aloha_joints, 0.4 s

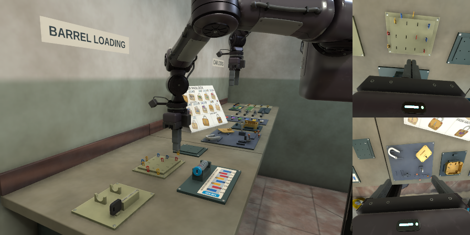R joints -18 131 24 118 -70 34 139, 418 -317 286, 0 0 -100, 0 -100 0, 110. L joints 95 38 -110 93 -73 3 144, 494 188 82, -3 0 -100, -2 -100 0, 1. Torso joints 791. Base. Camera 185 856 325, 42 -89 -19, -90 -43 3
[1.650, 0.662, -1.928, 1.631, -1.273, 0.060, 2.517, 0.01, -0.320, 2.291, 0.420, 2.052, -1.216, 0.590, 2.432, 1.00, 0.791, 0.000, 0.000, 0.000]

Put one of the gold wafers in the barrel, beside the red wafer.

[1.778, 0.888, -2.017, 1.996, -1.261, 0.004, 2.632, 0.00, -0.320, 2.296, 0.422, 2.046, -1.218, 0.597, 2.429, 1.00, 0.789, 0.000, 0.000, 0.000]
